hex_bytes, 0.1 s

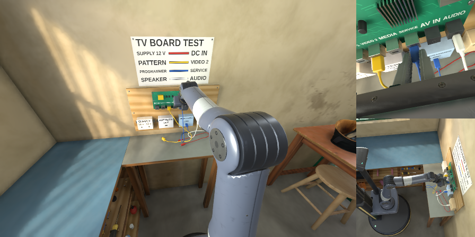R 22 322 645, -11 70 70, 99 1 14, 16. Base. Head -8 32. Camera 1358, 0 53 85, 100 0 0

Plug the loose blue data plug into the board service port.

7FE8007FC800800800BD1800800800800800
